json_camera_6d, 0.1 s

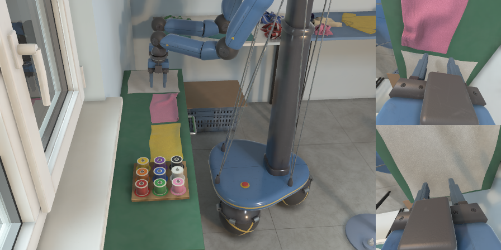R -151 -296 2037, -5 83 55, -100 -1 -9, 50. L -141 -193 1884, -6 84 55, -100 -1 -9, 50. Base. Camera 1682, 0 -83 -55
{"right": {"position": [-0.151, -0.296, 2.037], "rotation": [0.067, 0.550, -0.832, -0.996, -0.008, -0.086], "gripper": 0.050}, "left": {"position": [-0.141, -0.193, 1.884], "rotation": [0.066, 0.549, -0.833, -0.996, -0.010, -0.086], "gripper": 0.050}, "base": [0.000, 0.000, 0.000]}

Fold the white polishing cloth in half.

{"right": {"position": [-0.168, -0.300, 2.065], "rotation": [0.067, 0.555, -0.829, -0.998, 0.036, -0.057], "gripper": 0.050}, "left": {"position": [-0.158, -0.197, 1.913], "rotation": [0.066, 0.553, -0.830, -0.998, 0.034, -0.057], "gripper": 0.050}, "base": [0.000, 0.000, 0.000]}
